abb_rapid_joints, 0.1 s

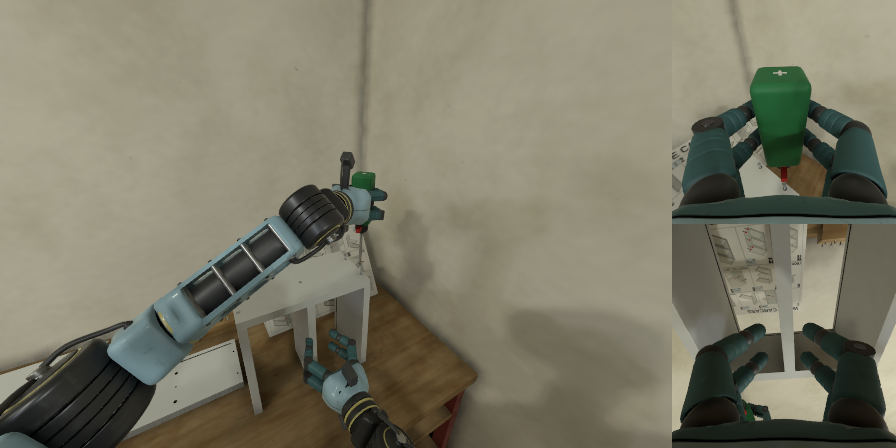R joints 2 23 -39 117 -46 -29 -23, 535 -52 185, 95 32 1, -32 95 7, 37, tips 18 -27 131, 19 27 131, -19 27 131, -19 -26 131. L joints 82 -1 -58 76 -153 51 -52, 645 -161 472, 81 -56 -18, -58 -82 -2, 34, tips 20 22 129, 19 -28 131, -19 -27 130, -19 23 130. Torso joints 749. Base. Head -10 24. Camera 146 -17 644, 90 -15 -41, -17 -99 0
T_ROB_R: MoveAbsJ [2.5,23.4,-38.5,117.2,-46.4,-29.1,-22.9], vmax, fine, tool0;
T_ROB_R: g_MoveTo 37.4;
T_ROB_R: Set_thumb [18.2,-26.6,130.6];
T_ROB_R: Set_index [18.6,27.0,130.6];
T_ROB_R: Set_middle [-18.6,27.1,131.0];
T_ROB_R: Set_ring [-18.6,-26.5,131.0];
T_ROB_L: MoveAbsJ [82.3,-0.7,-58.0,75.5,-153.2,51.1,-51.5], vmax, fine, tool0;
T_ROB_L: g_MoveTo 34.3;
T_ROB_L: Set_thumb [19.6,22.1,128.7];
T_ROB_L: Set_index [18.6,-28.4,130.9];
T_ROB_L: Set_middle [-18.6,-27.2,130.5];
T_ROB_L: Set_ring [-18.6,23.4,129.6];
Set_torso [748.6];
Set_base [0.0,0.0,0.0];
Set_head [-9.6,23.8];

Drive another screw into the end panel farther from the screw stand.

T_ROB_R: MoveAbsJ [2.4,23.4,-38.5,117.2,-46.5,-29.0,-22.9], vmax, fine, tool0;
T_ROB_R: g_MoveTo 37.9;
T_ROB_R: Set_thumb [18.2,-27.3,130.7];
T_ROB_R: Set_index [18.6,27.9,130.5];
T_ROB_R: Set_middle [-18.6,26.9,131.0];
T_ROB_R: Set_ring [-18.6,-27.4,130.5];
T_ROB_L: MoveAbsJ [82.3,-0.6,-57.9,75.7,-153.2,51.2,-51.5], vmax, fine, tool0;
T_ROB_L: g_MoveTo 19.5;
T_ROB_L: Set_thumb [18.7,-16.8,104.9];
T_ROB_L: Set_index [17.6,29.6,83.9];
T_ROB_L: Set_middle [-19.6,29.8,83.5];
T_ROB_L: Set_ring [-19.6,-29.6,85.6];
Set_base [-0.2,0.0,0.0];
